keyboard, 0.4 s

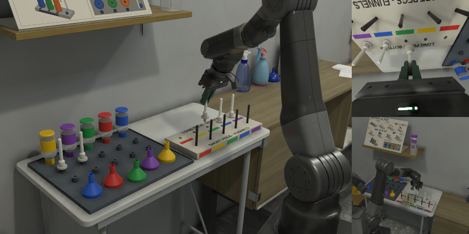R 118 509 1362, -30 91 30, -71 0 -70, 9. Base. Camera 641, 1 39 92, 100 -2 0

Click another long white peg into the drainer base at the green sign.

> d9 f4 w6 x9
